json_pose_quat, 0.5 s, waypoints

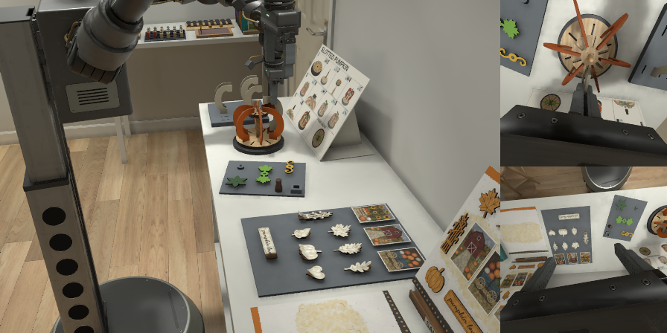R 454 -357 442, 0 0 -100, 0 100 0, 110. L 611 124 157, 0 0 -100, 17 99 0, 3. Base. Camera 80 -1386 783, 25 84 -48, 96 -29 -2
{"right": {"position": [0.454, -0.357, 0.442], "rotation": [0.000, 0.000, -1.000, 0.000], "gripper": 0.110}, "left": {"position": [0.611, 0.124, 0.157], "rotation": [0.002, -0.084, -0.996, 0.001], "gripper": 0.003}, "base": [0.000, 0.000, 0.000]}

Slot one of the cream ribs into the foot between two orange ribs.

{"right": {"position": [0.453, -0.358, 0.442]}, "left": {"position": [0.610, 0.123, 0.148], "rotation": [0.001, -0.085, -0.996, 0.000], "gripper": 0.000}}
